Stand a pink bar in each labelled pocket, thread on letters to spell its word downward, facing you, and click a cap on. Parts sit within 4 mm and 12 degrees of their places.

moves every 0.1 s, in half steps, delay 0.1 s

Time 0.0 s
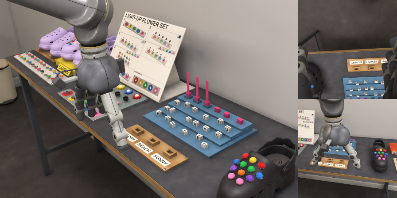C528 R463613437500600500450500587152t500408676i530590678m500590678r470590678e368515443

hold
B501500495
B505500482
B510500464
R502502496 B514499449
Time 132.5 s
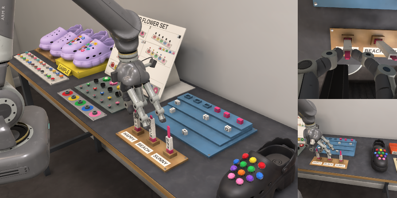C528 R475645511501600500558499418014t500480676i530611668m500517678r470611667e411510472

R500500500t500502499m500497499
Rt500501500m500499500
Rt500498500m500502500
Rt500497500m500503500
Rt500496500m500504500
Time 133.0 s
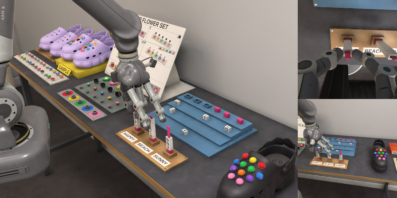C528 R475645511501600500558499418018t500478676i530611668m500519679r470611667e411510472

Ri500501499r500501499
Ri500507495r500507495
Ri500510492r500510493
R500492500i500510492m500500499r500509493
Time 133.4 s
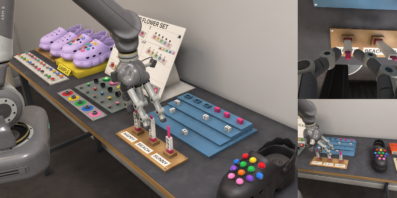C528 R475645511501600500558499418024t500476676i530614665m500522679r470615665e411510472

R500476500i500507494r500507495
R500450500500496500500r500505496
R502426500500492500500i500503498
R511432515500488500500
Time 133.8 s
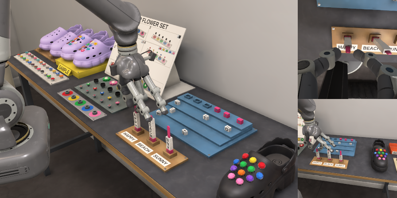C528 R475635511502600500560499420023t500475676i530624657m500522678r470624657e406509468

R526466541498484500500
R540506560496482500500
R544540566498480500500
R544556566500480500500
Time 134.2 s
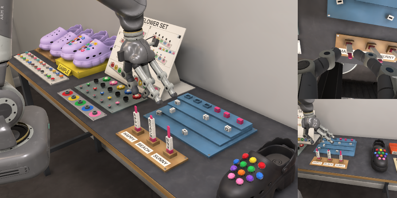C528 R481632521502600498569498428023t500475676i530625657m500522678r470624657e410510472

R544562566500480498500
R542564564500482498500
R538564560500486498500
R529558544500490498500
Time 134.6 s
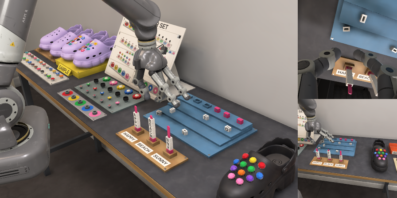C528 R491647536502600497579497439023t500475676i530625657m500522678r470624657e428520488

R515548523
R506530506
R502512500
hold
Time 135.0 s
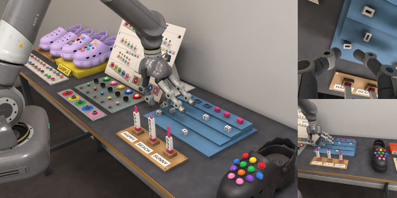C528 R494654539502600497581496441024t500475676i530625657m500522678r470624657e432523492

hold
R500500500
R500504500502498500500
R500510498500496500500
R500518498500496500500
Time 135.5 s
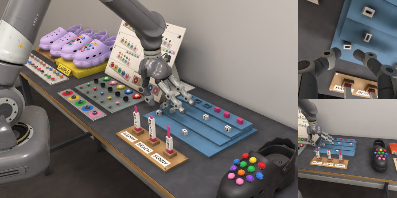C528 R494655539503600498581497441024t500475676i530625657m500522678r470624657e432523492

R500524500
R502524500
R502518500
R500512500
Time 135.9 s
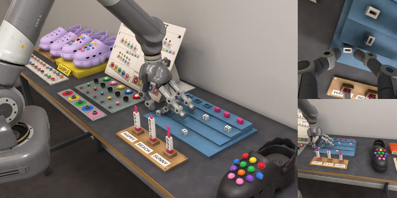C528 R494659539503600498582497443024t500475676i530625657m500522678r470624657e434525493

hold
Rm500501501
hold
Rt500499500
Rt500505500m500496500
Rm500495500
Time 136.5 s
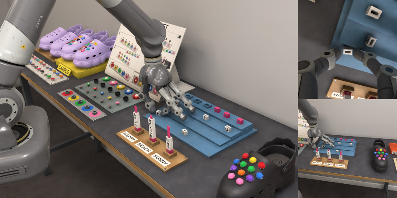C528 R494661539503600498582497442023t500476676i530625657m500522678r470624657e435526494

Rt500505500m500495500
Rt500502499m500497499
R502502498t500503499i500495504m500496498r500496503
Rt500504499i500493506m500495498r500494505
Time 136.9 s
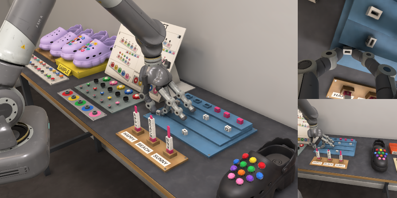C528 R494661539503600498582497443016t500479676i530625657m500518678r470624657e435526494

R500492496i500492506r500493506
R498472494i500492506r500492506
R487450479500504500500i500493505
R467438452500512500500
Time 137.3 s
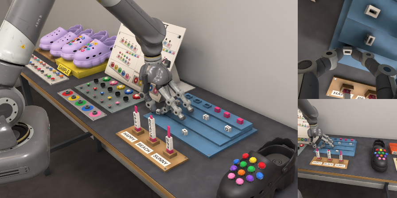C528 R494658539503600498582497443014t500480676i530616664m500518678r470617664e434524493

R454434433500520500500i500497502r500497502
R450430427500526500500
R450432427500528500500
R452434427500528502500
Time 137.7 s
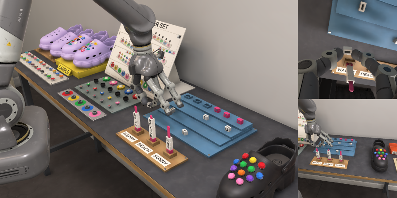C528 R485644526503600499573497432014t500480676i530611667m500518678r470612667e420514481

R458444436498524502500
R469458454498516502500
R480474473498508502500
hold
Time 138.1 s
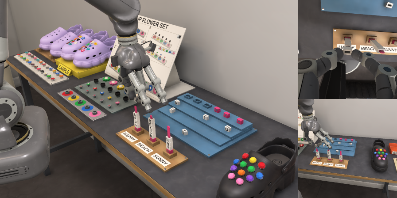C528 R476632512503600499560497420014t500480676i530611667m500518678r470611667e405508468

hold
hold
R500500500
hold
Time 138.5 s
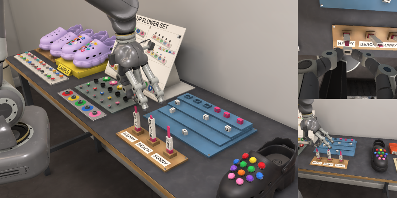C528 R475630511503600498559497420014t500480676i530611667m500518678r470611667e404508467

R500510500502502502500
R500518500
R502520500502500502500
R500518500
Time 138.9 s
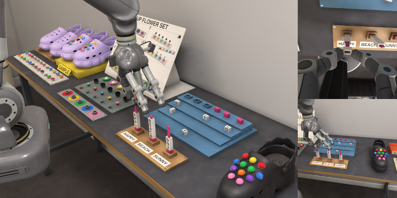C528 R475632511502600499559498419014t500480676i530611667m500518678r470611667e405508467

R500518500
R500516500
R500520500
R500526500
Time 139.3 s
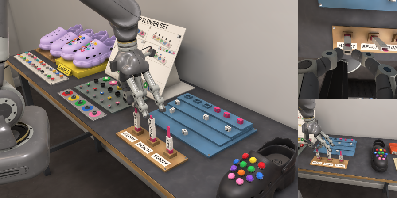C528 R475636511501600500559499419014t500480676i530611667m500518678r470611667e407509469

R500522500
R500514500
R498506498
hold
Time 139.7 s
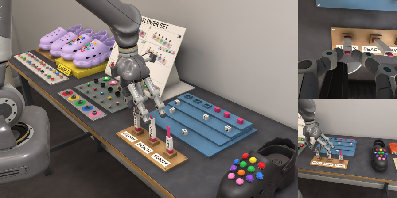C528 R475641511501600500559499419014t500480676i530611667m500518678r470611667e409510471

R500500500
hold
Rt500503499m500497499
Rt500501500m500499500
Rt500499500m500501500
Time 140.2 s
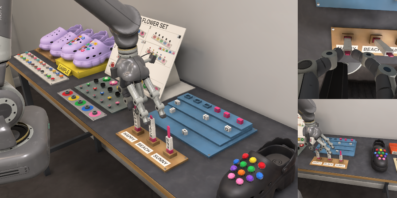C528 R475641511501600500559499419015t500480676i530611667m500518678r470611667e409510471

Rt500498500m500502500
Rt500496500m500503500
hold
Rt500497500i500504497r500504497
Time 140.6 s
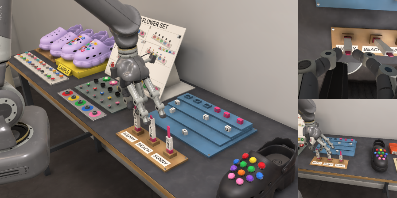C528 R475641511501600500559499419020t500477676i530611667m500521678r470611667e409510471

Ri500509494m500501500r500508494
R500496500i500510492r500510492
R502480500i500508494r500509493
R508460500500502500500i500504497
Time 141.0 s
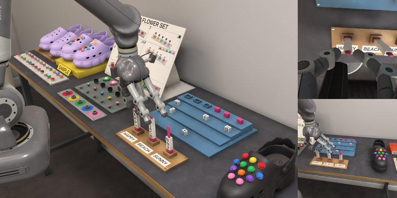C528 R475640511501600500559499419023t500475676i530620661m500522678r470619661e409510471

R534450494500506500500i500505496r500503497
R561456488500508500500r500502499
R587492485500510502500
R597528484500512502500i500501499
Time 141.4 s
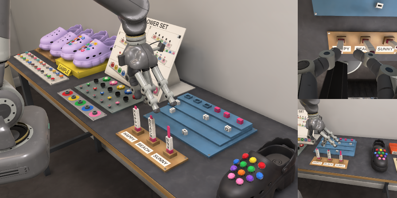C528 R485631510501600500555499417023t500475676i530623658m500522678r470624657e409509469

R601546484500512502500i500502498
R599550482500512500500
R585562483502510498500
R567574488502508498500
